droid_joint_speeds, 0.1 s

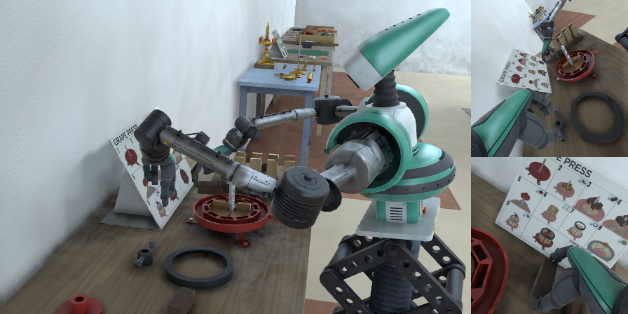R joints 89 35 -89 92 63 -49 49, 588 -17 64, -6 20 -98, 94 35 1, 76, tips 15 0 126, 23 90 125, 6 90 125, -10 41 58, -21 41 53. L joints 61 80 -33 83 114 -91 -60, 468 442 213, 0 0 -100, -44 90 0, 33, tips 16 -23 124, 23 -71 125, 7 -70 126, -10 -41 66, -21 -39 60. Torso joints 215. Base. Camera -142 1408 697, 39 -86 -32, -91 -42 4

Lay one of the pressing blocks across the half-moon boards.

[0.16, 0.04, 0.13, 0.56, -0.18, -0.45, 0.57, 0.37, 0.000, 0.000, 0.000, 0.000, 0.000, 0.000, 0.000, 0.000, 0.000, 0.001, 0.008, -0.009, 0.000, 0.000, 0.000, 0.00, 0.01, 0.00, 0.01, 0.00, 0.00, 0.00, 0.66, 0.000, 0.000, 0.000, 0.000, 0.000, 0.000, 0.000, 0.000, 0.000, 0.000, 0.000, 0.000, 0.000, 0.000, 0.000, 0.000, 0.000, 0.000, 0.00]
